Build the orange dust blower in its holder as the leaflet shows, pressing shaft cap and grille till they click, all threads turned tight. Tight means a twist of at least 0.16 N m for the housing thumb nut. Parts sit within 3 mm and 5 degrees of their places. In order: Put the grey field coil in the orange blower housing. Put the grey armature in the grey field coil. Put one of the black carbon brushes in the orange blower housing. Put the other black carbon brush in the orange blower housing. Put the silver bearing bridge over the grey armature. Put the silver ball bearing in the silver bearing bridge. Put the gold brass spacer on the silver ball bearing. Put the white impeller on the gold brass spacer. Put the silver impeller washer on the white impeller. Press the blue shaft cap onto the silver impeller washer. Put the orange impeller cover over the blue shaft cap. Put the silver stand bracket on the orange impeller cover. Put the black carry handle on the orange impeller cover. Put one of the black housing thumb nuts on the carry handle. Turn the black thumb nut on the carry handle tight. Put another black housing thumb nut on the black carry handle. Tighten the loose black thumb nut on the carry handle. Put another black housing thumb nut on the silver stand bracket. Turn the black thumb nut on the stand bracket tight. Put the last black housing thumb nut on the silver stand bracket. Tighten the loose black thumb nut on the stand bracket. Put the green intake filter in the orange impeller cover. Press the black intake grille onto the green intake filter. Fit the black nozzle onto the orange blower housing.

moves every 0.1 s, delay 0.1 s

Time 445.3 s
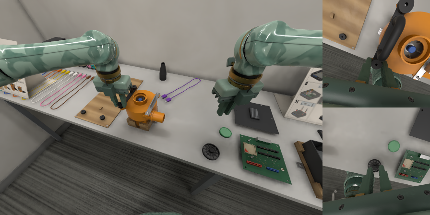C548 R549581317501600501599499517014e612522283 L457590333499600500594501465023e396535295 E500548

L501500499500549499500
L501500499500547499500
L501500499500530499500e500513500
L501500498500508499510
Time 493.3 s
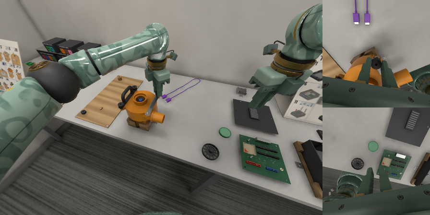C548 R572572317501600501599498517014e624523267 L494590351500600501528501404023e437544307 E500548

L500502498500509500510
L500501499500480500506
L500501499500457500500
L500499500500446500500
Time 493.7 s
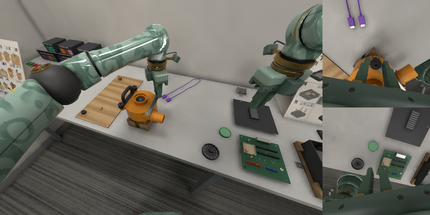C548 R572572317501600501599498517014e624523267 L494591351500600501548501412029e437543307 E500548

L500499499500445500500
L500498499500444500500
L499499500500444500500
L500499500500444500500
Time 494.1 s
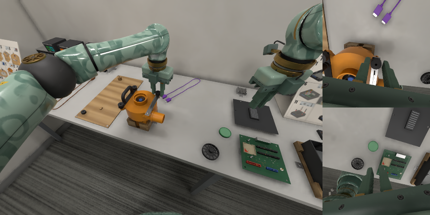C548 R572572317501600501599498517014e624523267 L494591351499600500597501476029e437537307 E500548

L500499500501445500500
L500499499501446500500
L500499499500449499500
L500498500500466499500
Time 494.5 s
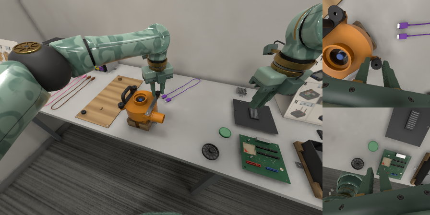C548 R572572317501600501599498517014e624523267 L494591351499600500585501553029e437532306 E500548

L500499500500490500485
L500499499500520500500e500501500
L500500499500543500500
L500500499500554500500
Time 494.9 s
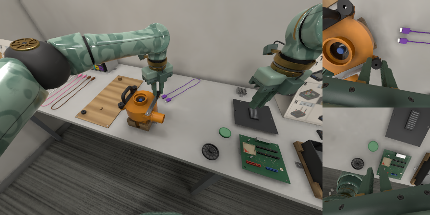C548 R572572317501600501599498517014e624523267 L494591351499600500594501535021e437533307 E500548

L500501499500556500500
L500501499500556500500
L500501499500555500500
L500501499500556500500
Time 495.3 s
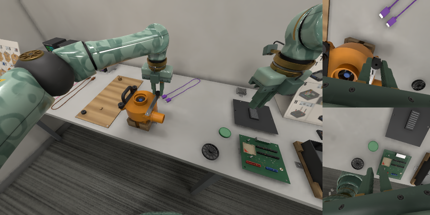C548 R572572317501600501599498517014e624523268 L494591351500600501589500455021e437538307 E500548

L500501499500556500500
L500501498500555500500
L500502498499552500500
L500502498499532500500
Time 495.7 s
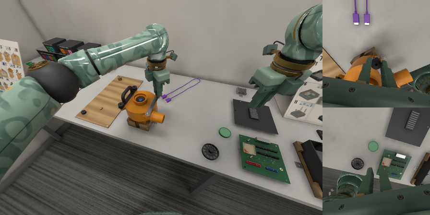C548 R572572317501600501599498517014e624523267 L494590351500600500529500404021e437543307 E500548

L500502498500512500500
hold
hold
L500499499500500500500
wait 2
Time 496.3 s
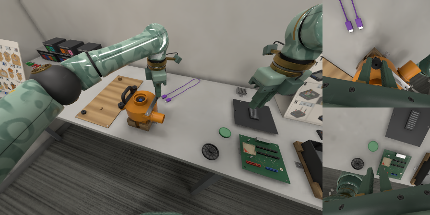C548 R572572317501600501599498517014e624523268 L494590351500600501518500402021e437544307 E500548

hold
L500499499500500500500
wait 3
L500499499500496500510
L500500499500476500508
L499501499500456500500
L499501499500448500500
